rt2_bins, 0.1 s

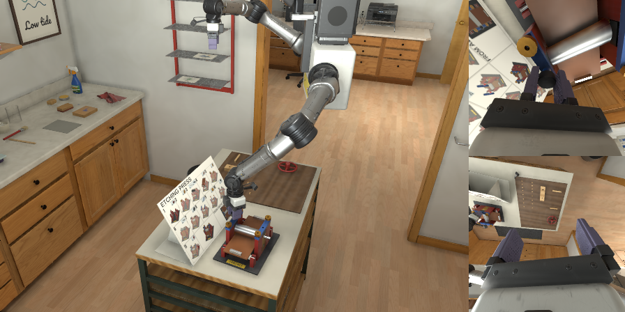R 544 -86 699, 0 0 -100, 0 -100 0, 94. L 404 547 165, 0 0 -100, -49 87 0, 28. Base. Camera 345 1841 1195, 4 -86 -50, -100 -5 1

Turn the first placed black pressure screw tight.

0 128 128 128 128 128 128 0 128 128 128 128 128 128 151 128 128 128
